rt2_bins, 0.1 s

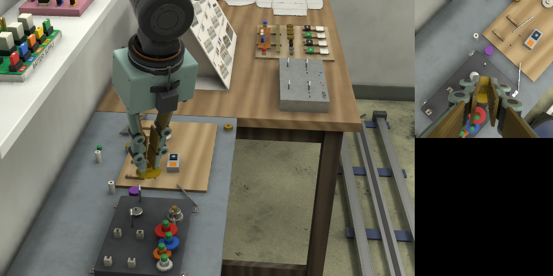R 750 -2 159, 16 -21 -97, -81 -58 -1, 14. Base. Camera 542 870 759, 9 -84 -53, -99 -10 0

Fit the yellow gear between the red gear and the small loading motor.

0 120 133 128 126 127 104 255 128 128 128
